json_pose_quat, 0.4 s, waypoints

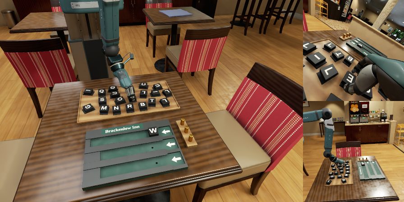R 465 141 787, 1 23 -97, 100 -2 0, 24, tips 15 20 125, 15 74 125, 6 43 74. Camera 1182 -1 1328, -74 25 -62, 32 95 1
{"arm": {"position": [0.465, 0.141, 0.787], "rotation": [0.079, -0.708, -0.697, -0.082], "gripper": 0.024, "thumb": [0.015, 0.020, 0.125], "index": [0.015, 0.074, 0.125], "middle": [0.006, 0.043, 0.074]}}

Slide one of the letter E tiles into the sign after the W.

{"arm": {"position": [0.465, 0.141, 0.786], "gripper": 0.006, "thumb": [0.015, 0.026, 0.124], "index": [0.016, 0.067, 0.124], "middle": [0.006, 0.044, 0.072]}}
